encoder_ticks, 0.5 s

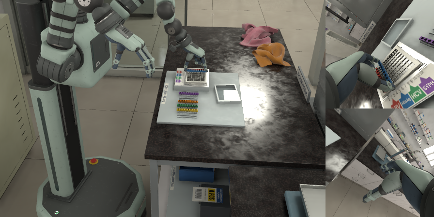R joints 163 -5 -70 85 -77 -37 12, 425 -395 348, 0 0 -100, 100 0 0, 81, tips 13 -10 103, 18 89 104, 3 90 105, -11 90 102. L joints 140 35 47 133 64 14 11, 453 202 61, 0 0 -100, -98 -22 0, 51, tips 13 4 104, 13 -82 106, 5 -36 58, -8 -34 52. Torso joints 592. Base. Camera 781 -1226 797, -27 80 -54, 95 31 -1
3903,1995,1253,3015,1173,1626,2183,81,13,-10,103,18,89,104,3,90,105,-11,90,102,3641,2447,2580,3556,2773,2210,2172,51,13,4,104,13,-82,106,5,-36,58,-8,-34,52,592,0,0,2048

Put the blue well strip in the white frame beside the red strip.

3902,1995,1253,3014,1173,1626,2183,81,13,-10,103,18,89,104,3,90,105,-11,90,102,3635,2454,2574,3569,2765,2242,2176,36,13,-3,105,13,-81,106,5,-36,57,-8,-34,52,592,0,0,2048
